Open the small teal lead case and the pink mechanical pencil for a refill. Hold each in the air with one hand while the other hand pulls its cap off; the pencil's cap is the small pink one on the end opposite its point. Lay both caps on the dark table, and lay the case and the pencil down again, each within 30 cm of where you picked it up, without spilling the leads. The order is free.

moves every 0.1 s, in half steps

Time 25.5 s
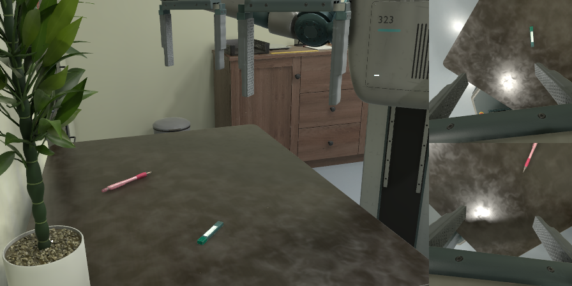C519 R487539505500600500413500550128e471491586 L529538414500600500413500550128e613484409

R502498501500500500460 L504498501500500500460
R497506498500502500460 L499502504499506502460
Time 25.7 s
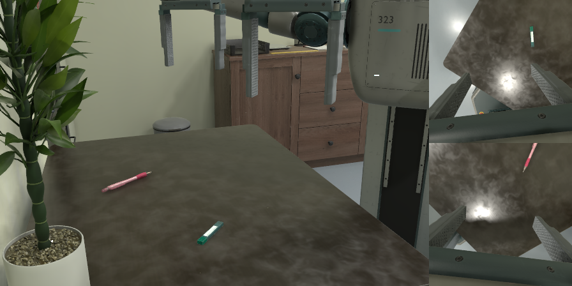C519 R487539505500600500413500550128e471491586 L529538414500600500413500550099e613484409

R487522491500502500460e491520491 L496510509495518504460
R471544482500506500500e486534485 L487522518490534507460
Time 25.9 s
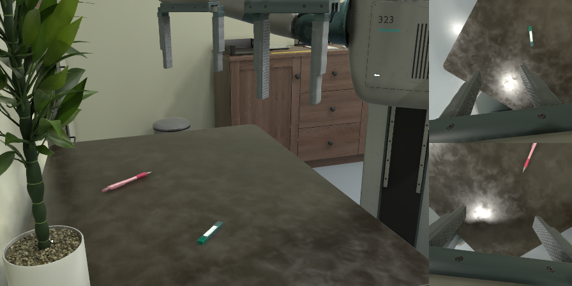C519 R486541504500600500414500551128e471492585 L528539415499600499416500555060e613484409

R455564473500508500500e484538481 L481532523487548511462
R443580466499510502460 L475540529485558514500
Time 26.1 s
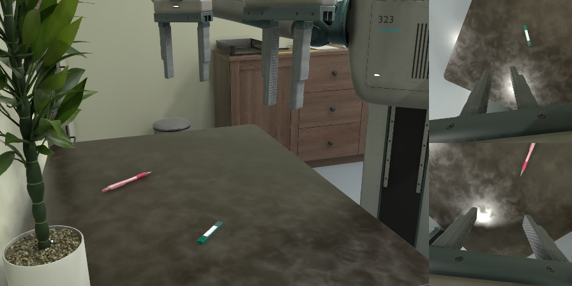C519 R482548501501600500415500553087e469495584 L526543417495600495425500567036e613485408

R438590463499510502460 L471542533484566518500
R435594461499512502463 L469544537485570521500
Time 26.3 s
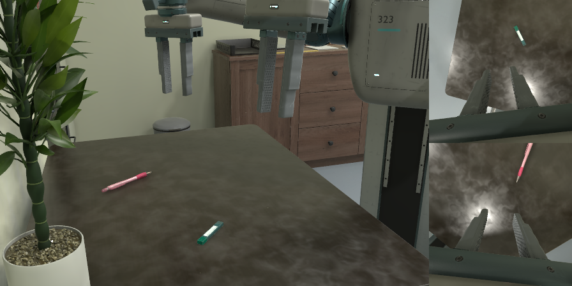C519 R476556498501600500417500555039e468498582 L523546420489599491440500580036e613487407

R435594461499512502500 L469544537488570523500
R433596459499512502500e485528462 L468546538491570523500e514544478
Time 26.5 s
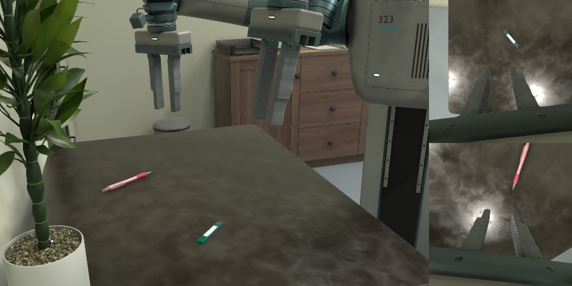C519 R470564494501600501419500558040e467499580 L520551423480598491458500591036e615490405

R433596459499512502500e485528459 L468546541492570524500
R433596459499512502500e485524452 L468546544495572524500
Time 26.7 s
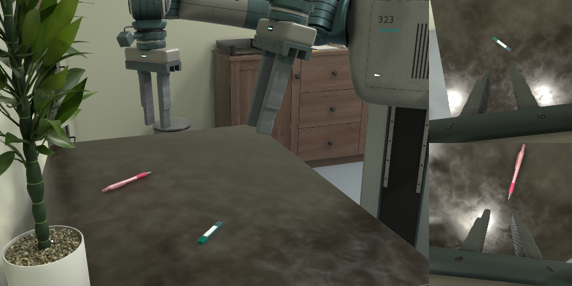C519 R464573491501600501421500561040e466502576 L517555426472596494478500598036e616494403

R433594459499512502500 L469544547497572525500
R436590462499512502500 L471542543500568524500
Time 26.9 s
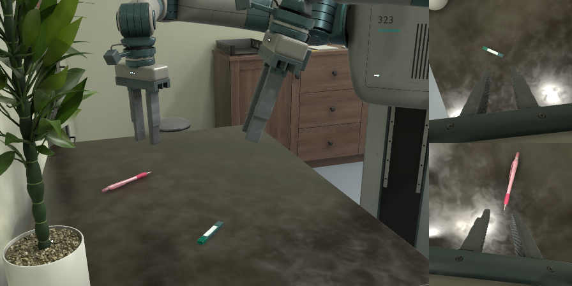C519 R458581487501600501423500564040e465503572 L514559430465594500500500600036e617499401

R442582464499510502500e487524449 L474536540502560524500
R452566471498508503500e490524459 L479530532504548518500
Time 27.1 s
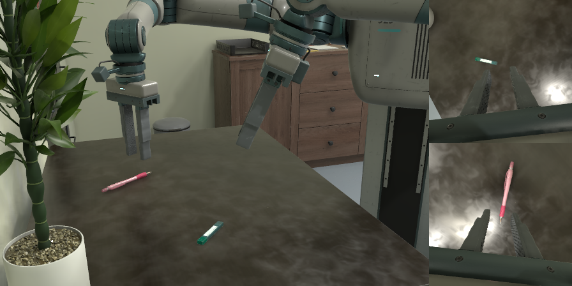C519 R453588484501600501425500566040e464504568 L511562433459591507518500598036e619505399

R466548478498506503500e493518465 L486520527503536512500
R481528486e495514479 L494512518501522508500
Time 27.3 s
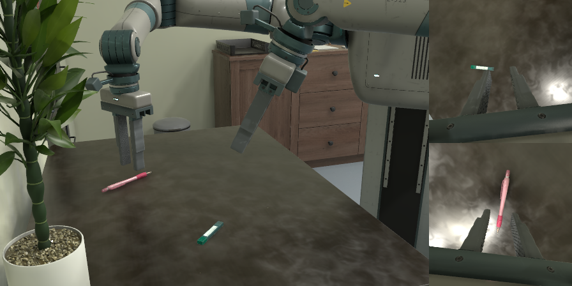C519 R450593482500600501426500568040e463506565 L510564435457590512528500596036e619510399

R492510494499502502500e498504486 L499502509501512506500
Re499502492 L502500504500504503500
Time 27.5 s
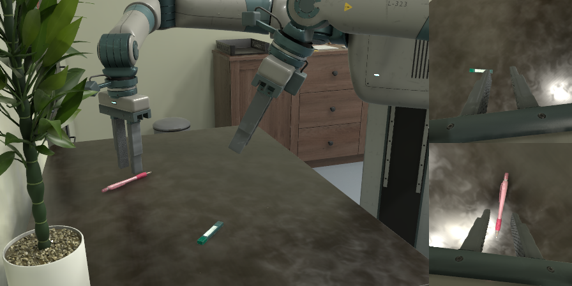C519 R450594482500600500427500568040e463507564 L510565436456589514531500595036e619511398

hold
hold
hold
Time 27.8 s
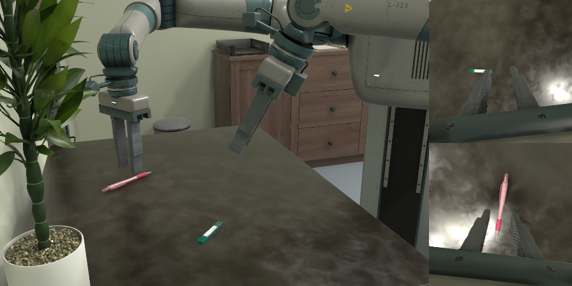C519 R449593482500600500427500568040e463507564 L510565436456589514531500595036e619511398

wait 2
R503496502 L504496501
R506494502
L504496501
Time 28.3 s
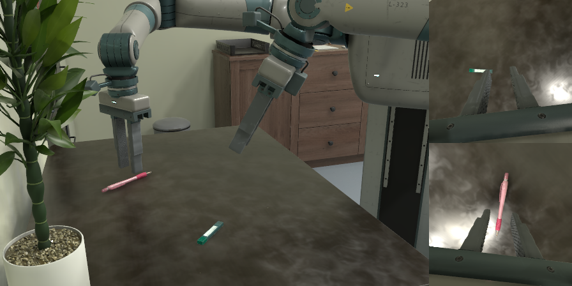C519 R450593482500600500427500568040e463507564 L510565436456589514531500595036e620511398

R504496501 L504496501
hold
hold
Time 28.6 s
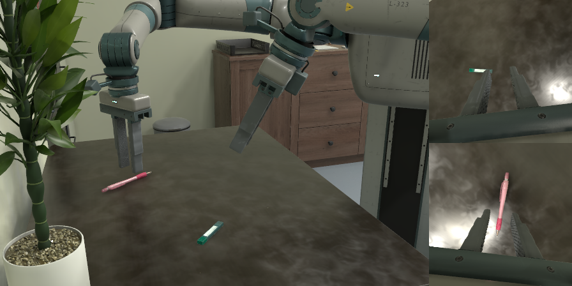C519 R450593482500600500427500568040e463507564 L510564436456589514531500595036e620511398

R500508500
R500518500
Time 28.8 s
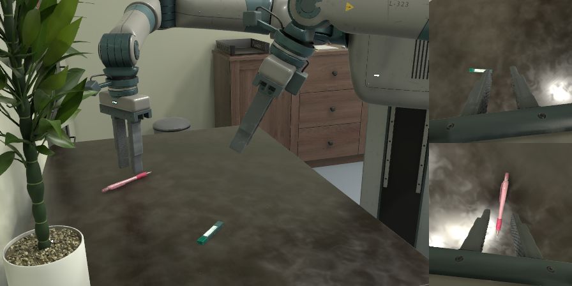C519 R450594482500600500427500568040e463507564 L510564436456589514531500595036e620511398

R497532500500502500500
R500538500
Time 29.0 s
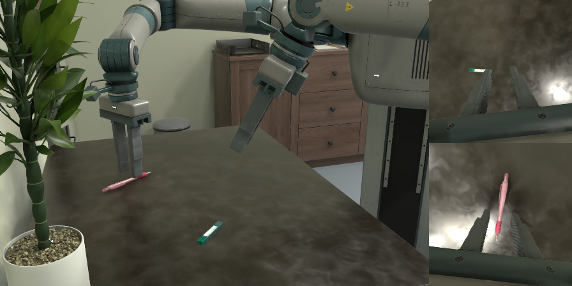C519 R449597482500600500427500568040e463508564 L510564436456589514531500595036e620511398

R500532500
R503522500
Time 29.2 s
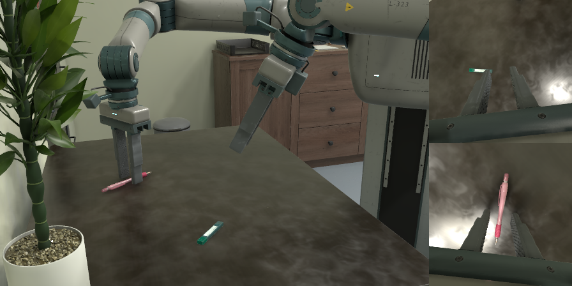C519 R449600482500600500427500569040e463509563 L510564436456589514531500595036e620511398

hold
hold
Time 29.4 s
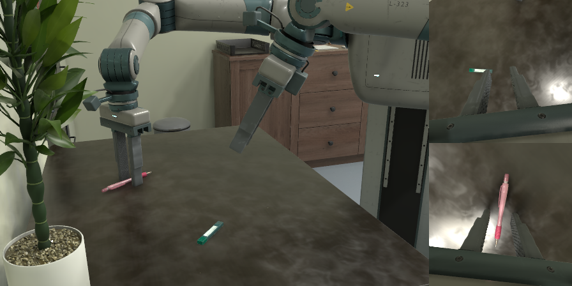C519 R449601482500600500427500569040e463509563 L510564436456589514531500595036e620511398

R502498501
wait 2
R502498501500500500461
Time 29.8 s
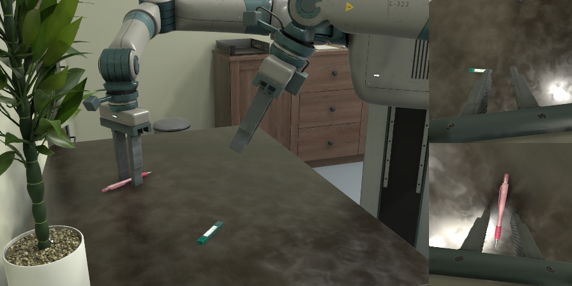C519 R449601482500600500427500569040e463510563 L510564436456589514531500595036e620511398

hold
hold
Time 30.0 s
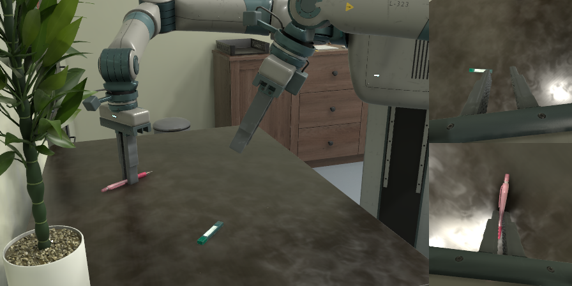C519 R449601482500600500427500569008e463510563 L510564436456589514531500595036e620511398

hold
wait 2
R504490501 L501500506502504501500
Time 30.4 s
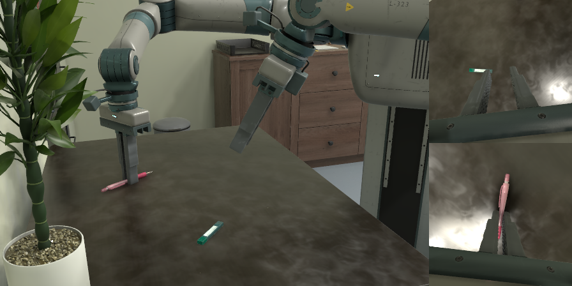C519 R449601482500600500427500569008e463510563 L510564436456589514531500595036e620511398

R504474501 L497506510502512504500
R518458498500488500500 L492514519504524508500
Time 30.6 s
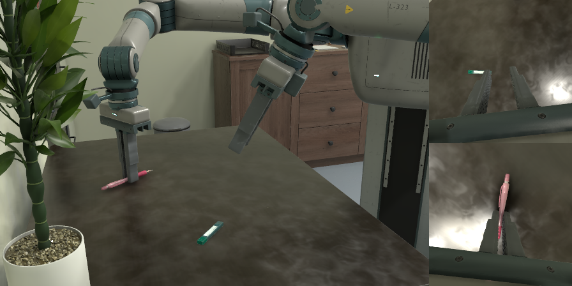C519 R449599482500600500427500569008e463509563 L510565437456588516534500594036e620512398

R544446497500470500500 L487522525505536511500
R573448494500448500500 L484528533507546515500
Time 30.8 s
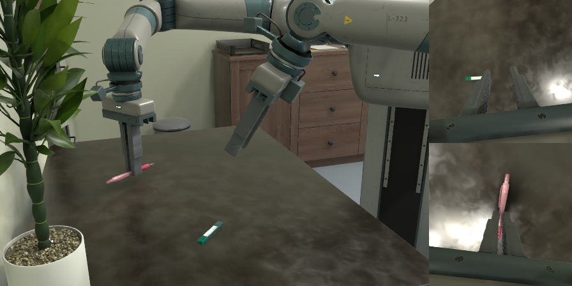C519 R453595481500600500421500561008e463508564 L508567439456587523545499589036e619516398

R592454492500434500500e501482498 L483532537508550516500
R602464492500426500500e501480488 L484534540511554515500
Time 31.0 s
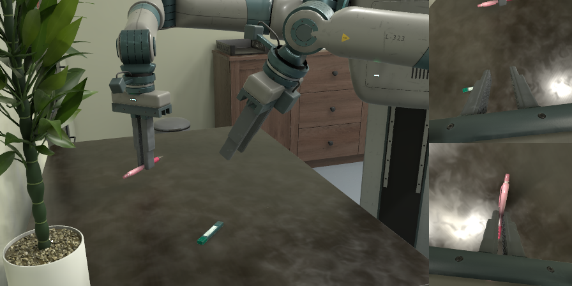C519 R461591481500600500410500544008e463507564 L507570442456584532558500582036e619521399

R607468491500424500500 L484534540513554517500
R609472492501422498500 L485534541514554515500
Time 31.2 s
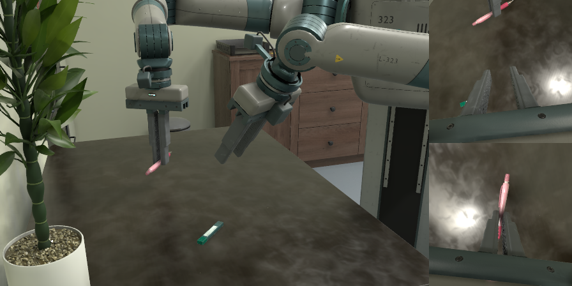C519 R470589480499600500402499522008e463505564 L505573446458580542571499571036e617528400

R610472491501422498500 L485534541515554513500
R603474490501426498500 L483532547516554512500
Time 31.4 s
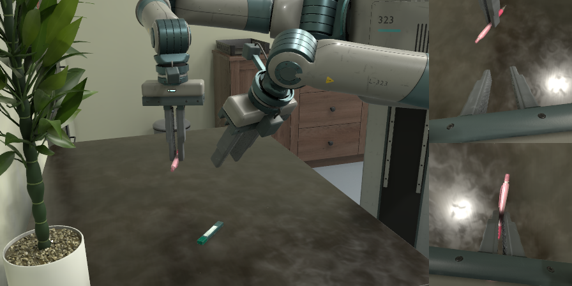C519 R479586479499600500400499499008e463504562 L503576449463577552581499559036e614534403

R592476492501434498500 L481534553516554512500
R575480495500446497500e500482473 L481528560513546509500
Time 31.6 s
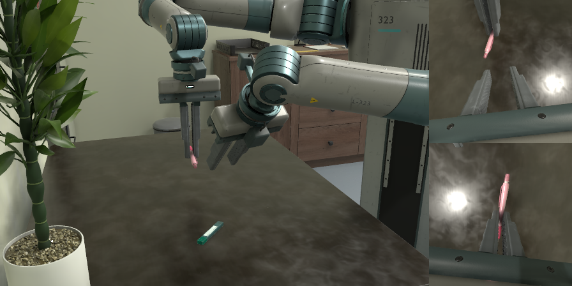C519 R487585478499600500402499479008e463503559 L501579453470573562589499545036e608538408

R554486497500462497500 L483518562510532507500
R536490498498476499500 L486508554505518504500
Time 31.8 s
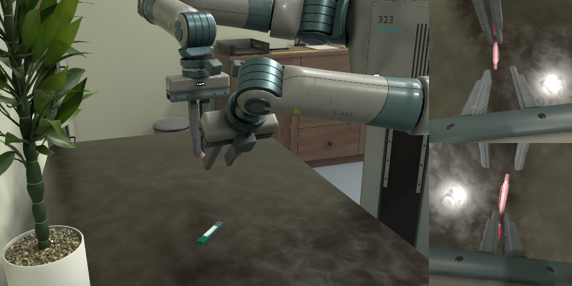C519 R491584478500600500405500468008e463501557 L500581459475570566593499536036e603541413

L490502537
L495498521
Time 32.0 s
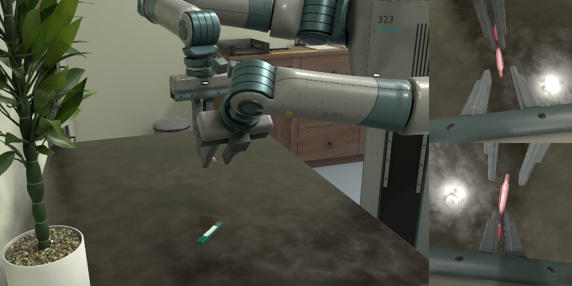C519 R493583478500600500406500465008e463501556 L499581462476570567594499534036e600541416

hold
hold
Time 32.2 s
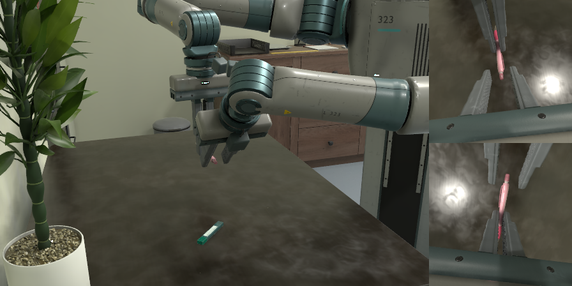C519 R493583478500600500406500465008e463501556 L498581463476570567594500534036e600541416

hold
L503498500500500500464
hold
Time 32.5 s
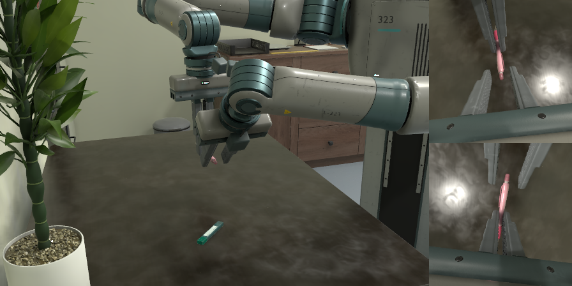C519 R493583478500600500406500465008e463501557 L498581462476570567594500534022e600541416

hold
hold
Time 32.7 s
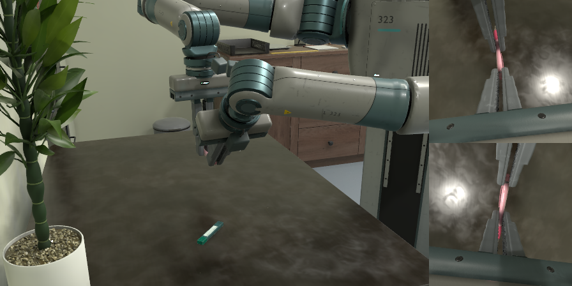C519 R493583478500600500406500466008e463501557 L498581462476570567594499534007e600541416

hold
L505498496e501494498
L509498491
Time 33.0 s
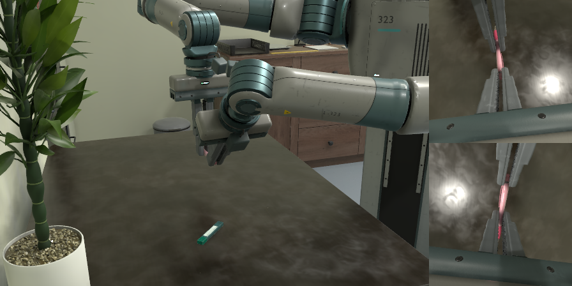C519 R493583478500600500406500466008e463501557 L498581462476570567594499534007e600541416

L512498484
L515498476
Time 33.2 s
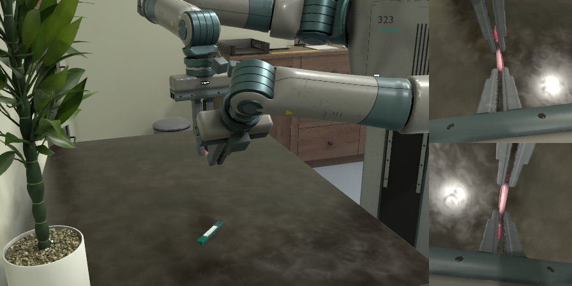C519 R493583478500600499406500465008e463501557 L499581462476570567594500534007e600541415

L514498471
L513498475
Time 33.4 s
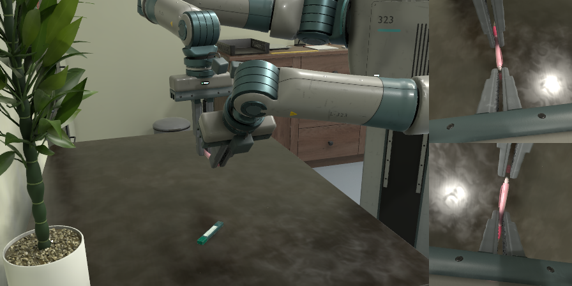C519 R493583478500600500406500465008e463501557 L500581459476570567594499534007e601541414

L511498478
L510500483
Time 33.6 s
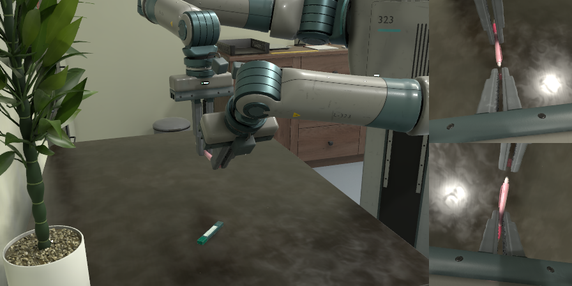C519 R493583478500600500406500465008e463501557 L501581457476570567594499534007e602540414

hold
L505498496
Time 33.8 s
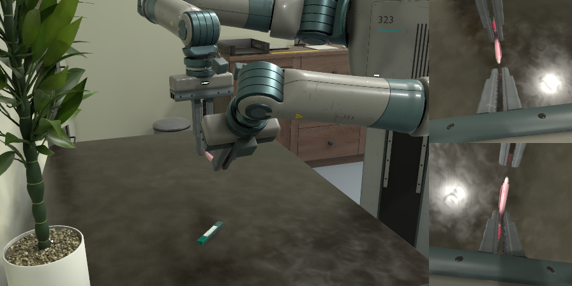C519 R493583478500600500406500465008e463501557 L501582456476570567594499534007e603541413

hold
hold
R503508500 L505504494
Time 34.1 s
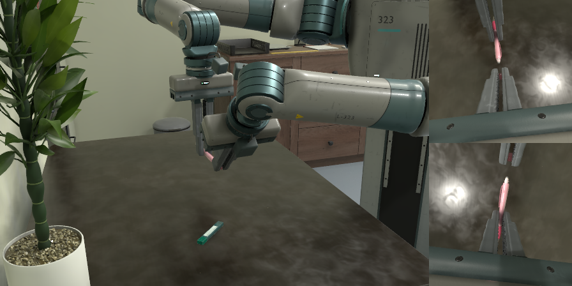C519 R493583478500600500406500465008e463501557 L501582456476570567594499534007e603541413

R503520500 L507512487
R503536500 L507530483
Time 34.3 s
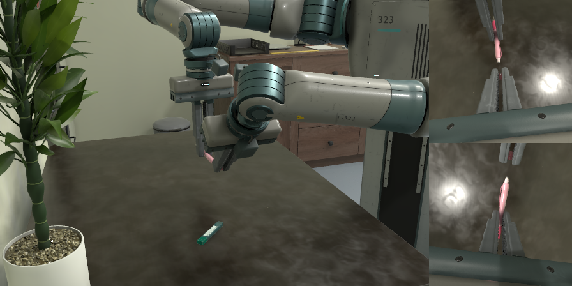C519 R493585478500600500406500465008e463501556 L502582455476570567594499534007e603541413

R503546500 L506546485497500500500
R502556501 L505560489
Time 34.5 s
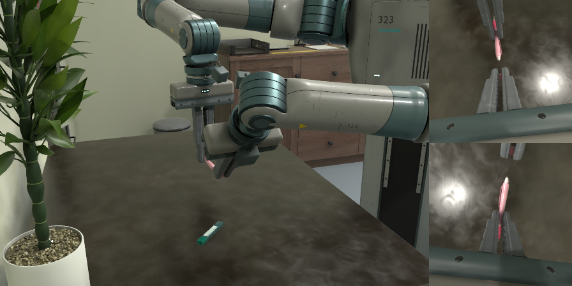C519 R493589478500600500406500466008e463503555 L502586453476570567594499534007e603543413

R502560501497500500500 L504564491
R502554501 L504558495e496522512
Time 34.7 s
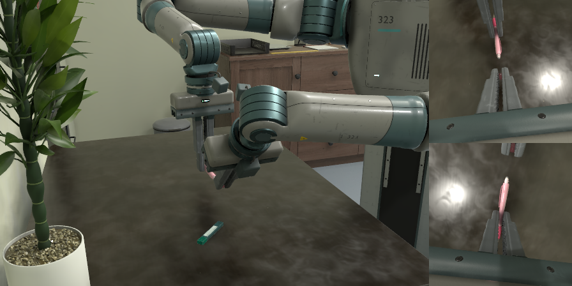C519 R493594478500600500406500466008e462505555 L502592452476571566594500534007e603546414

R503544500 L504548498e495518511
R503530500 L503532500
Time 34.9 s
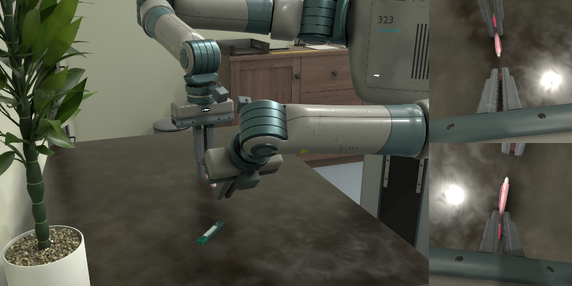C519 R493598478500600499406500465008e462507554 L502596452476571566594500534007e603547415

R503518500 L504518501
hold
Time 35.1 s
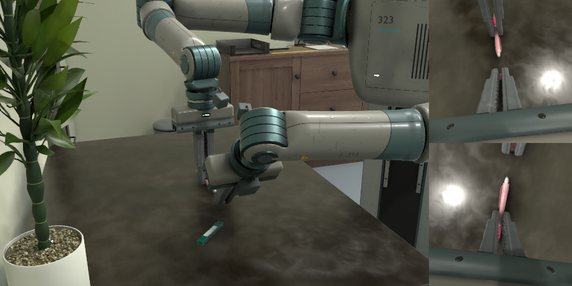C519 R493601478500600499406500466008e462508554 L502599452476571566594500534007e603548415

R502500501
L502498501
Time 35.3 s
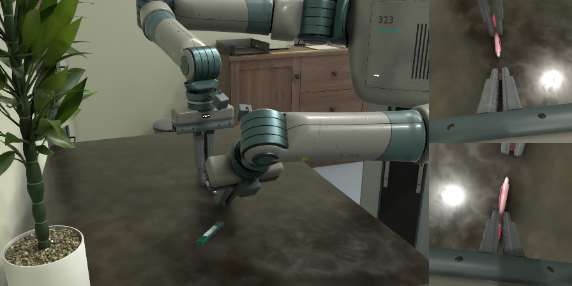C519 R493601478500600499406500466008e462508554 L502599452476571566594500534007e604549415

hold
L502498501
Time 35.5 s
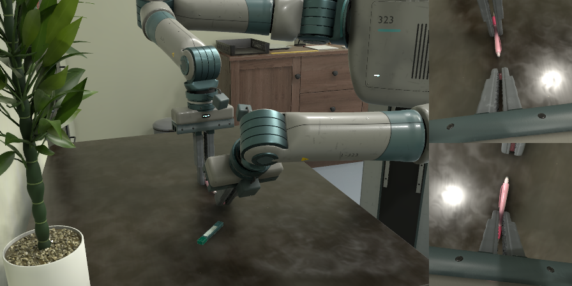C519 R493601478500600499406500466008e462508554 L502599452476571566594500534007e603549415

R503498502500500500532 L503498500500500500529
hold
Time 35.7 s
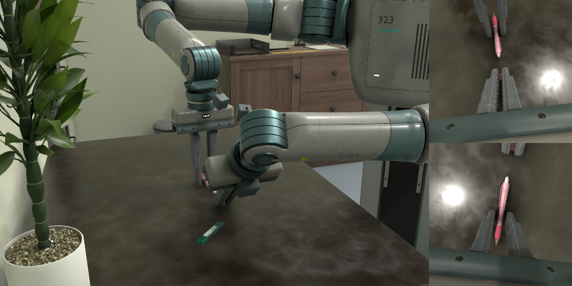C519 R493601478500600499406500466036e462508554 L502599452476571566594500534021e603549416

hold
R503498500
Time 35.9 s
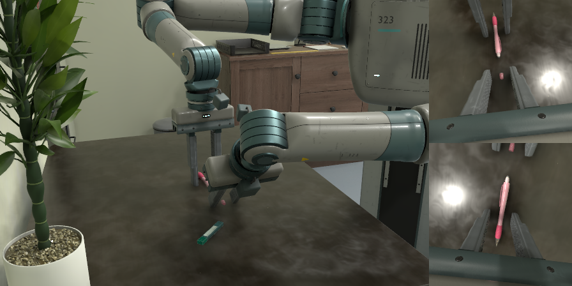C519 R493601478500600499406500466040e462508554 L502599452476571566594500534036e603549415

R501494498 L503496502
R501480498 L504478501
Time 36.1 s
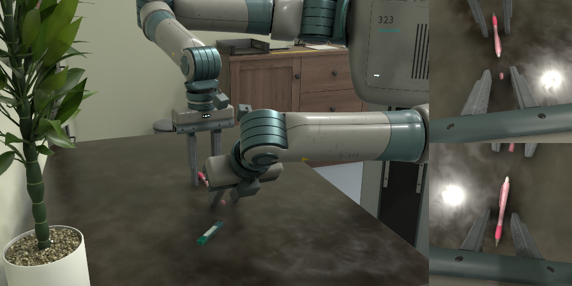C519 R493601478500600499406500466040e462508554 L502599452476571566594500534036e603549415

R503462492500504500500e502480494 L506458495498500499500
R507452466500518500500 L520438472494502498500
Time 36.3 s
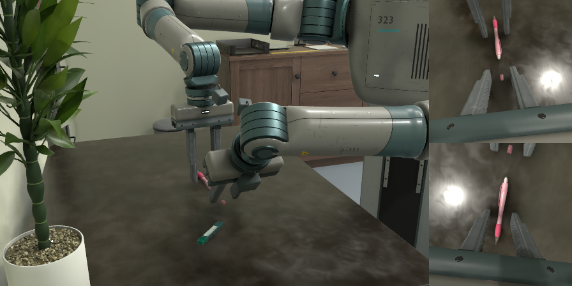C519 R493598477500600499406500467040e462507554 L503595451476571566594500534036e604547415

R510454431500532500500 L537430448490506497500
R514468399502546501500 L556432419485510497500
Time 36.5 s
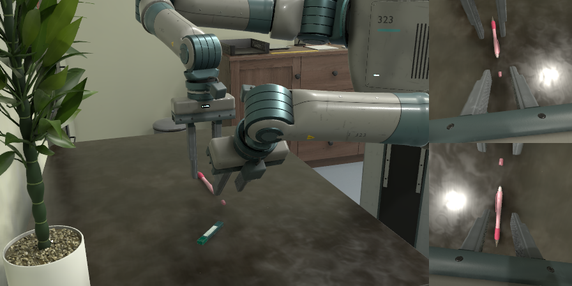C519 R493594471500600499403500477040e462504550 L506589446478574564595500532036e605543412

R515482383502554501500 L564438403482512494500
R516492378502556501500e519484371 L569444397480512493500e526434464
